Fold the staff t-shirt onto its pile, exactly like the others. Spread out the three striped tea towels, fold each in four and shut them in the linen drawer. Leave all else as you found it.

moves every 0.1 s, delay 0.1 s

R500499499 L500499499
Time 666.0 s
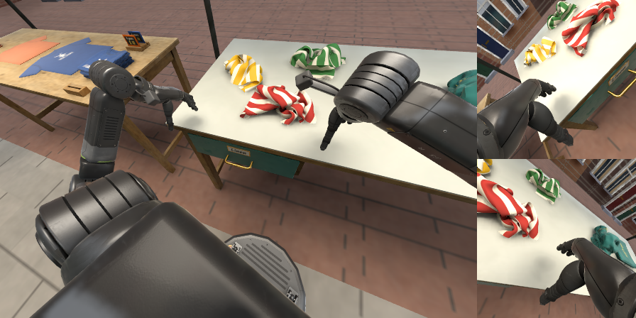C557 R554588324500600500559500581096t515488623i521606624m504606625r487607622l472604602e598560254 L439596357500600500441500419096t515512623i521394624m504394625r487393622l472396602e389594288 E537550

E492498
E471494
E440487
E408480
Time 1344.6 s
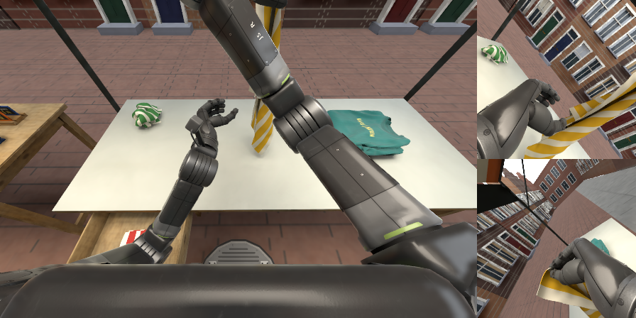C554 R521509379524515596597500476000t512537625i521549625m504551628r487546621l472549609e532559315 L491575352569504572572499431040t515480624i521426625m504425625r487425622l473423609e435628261 E500554

R513498500492500502500e496497499 L506500503503506498500e484495505
R512498500492500502500e496496499 L507500502503506498500e488497503
R512497500493501502500e496495499 L507501502503505498500e492498501
R511497500494501502500e496495499 L505500501502504498500
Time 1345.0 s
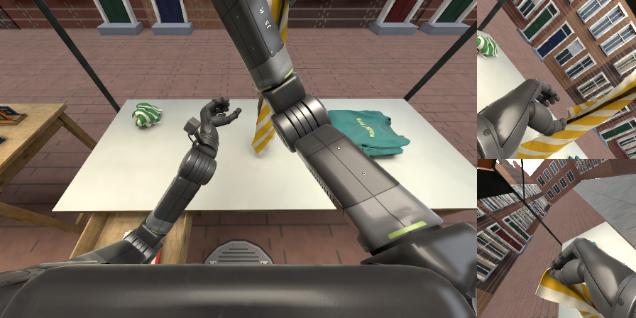C554 R527509380523529593597500476000t512537625i521549625m504551628r487546621l472549609e530557314 L494576353576497565565500424040t515480624i521426625m504425625r487425622l473423609e429627263 E500554

R508498500496500501500e497496500 L504500501501503498500
R504499499 L502499500501502499500
R502499498499500500500
hold
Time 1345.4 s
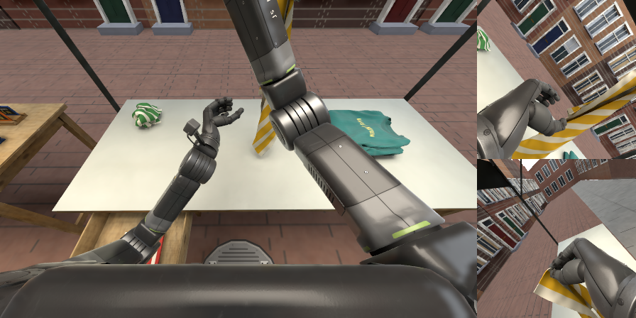C554 R529509381523534591597500475000t512537625i521549625m504551628r487546621l472549609e530557314 L495576354578495562562500422040t515480624i521426625m504425625r487425622l473423609e428627263 E500554

L501499499
hold
hold
hold
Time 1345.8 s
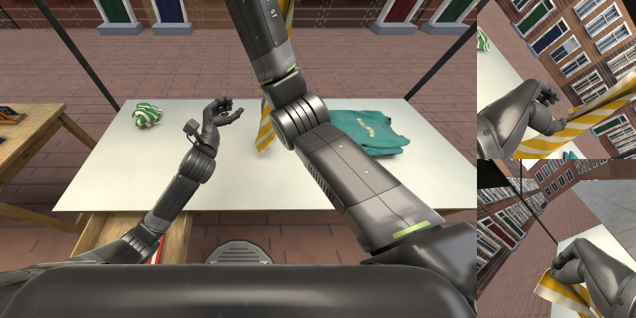C554 R529509380523534591597500475000t512537625i521549625m504551628r487546621l472549609e530556314 L495576354578495562562500422040t515480624i521426625m504425625r487425622l473423609e427627263 E500554

hold
hold
hold
hold
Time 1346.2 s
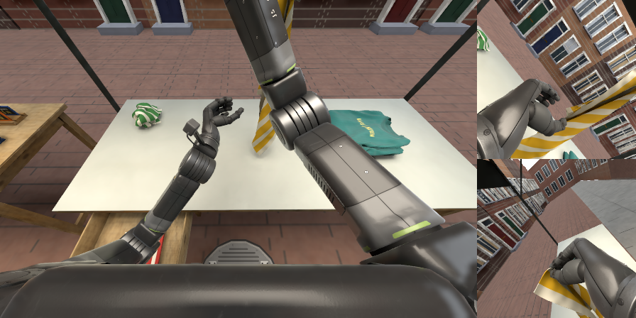C554 R529509380523534591597500475000t512537625i521549625m504551628r487546621l472549609e530556314 L495576354578495562562500422040t515480624i521426625m504425625r487425622l473423609e428627263 E500554

hold
hold
hold
hold
